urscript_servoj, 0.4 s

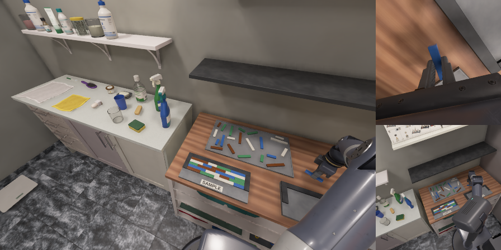R joints 26 56 61 0 63 -91, 573 -251 884, 0 0 -100, -91 42 0, 15. Torso joints 504. Base. Camera 17 186 1535, 67 29 -69, 40 -92 0
servoj([0.4571, 0.9771, 1.0667, 0.0038, 1.0961, -1.5949])
rq_move(221)
set_torso([0.504])
set_base([0.000, 0.000, 0.0000])

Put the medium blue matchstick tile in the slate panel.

servoj([0.6385, 0.9659, 1.1054, 0.0059, 1.0733, -2.0308])
rq_move(255)
